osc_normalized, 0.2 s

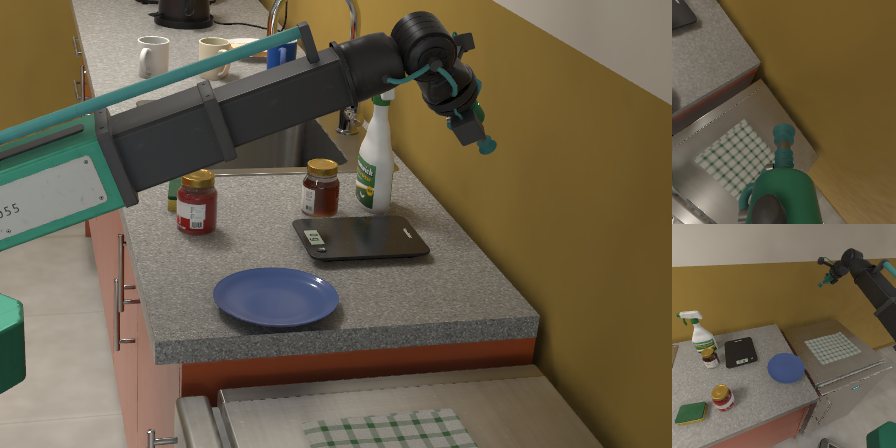R 602 564 359, 29 59 -75, 81 26 52, 40. Camera 1084 -751 831, -43 81 -40, 87 49 7

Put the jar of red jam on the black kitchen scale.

[-0.265, 0.082, -0.070, -0.001, -0.185, 0.021, -1.00]
